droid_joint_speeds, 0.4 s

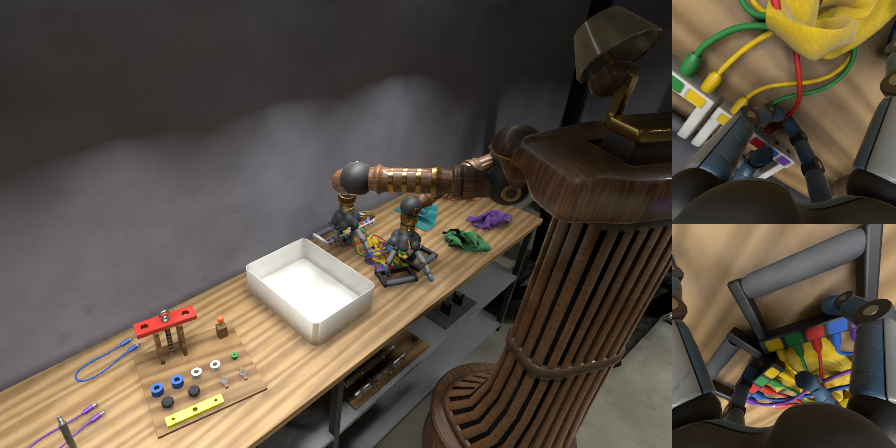R joints -24 78 -110 73 83 -67 72, 439 354 19, 0 0 -100, 88 47 0, 163, tips 0 -148 155, 80 0 179, 0 34 132, -80 0 179. L joints 66 86 -122 86 90 -56 48, 642 533 18, 3 -5 -100, -88 -47 0, 163, tips 0 148 155, 11 0 179, 0 -34 132, -10 0 178. Torso joints 397. Base. Camera -900 1089 1170, 80 -26 -54, -28 -96 5

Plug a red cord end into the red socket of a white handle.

[0.00, 0.00, 0.00, 0.00, 0.00, 0.00, 0.00, 0.17, 0.000, 0.000, 0.000, 0.000, 0.000, 0.000, 0.000, 0.000, 0.000, 0.000, 0.000, 0.000, 0.00, 0.00, 0.00, 0.00, 0.00, 0.00, 0.00, 0.17, 0.000, 0.000, 0.000, 0.000, 0.003, 0.000, 0.000, 0.000, 0.000, 0.000, 0.003, 0.001, 0.000, 0.000, 0.000, 0.000]
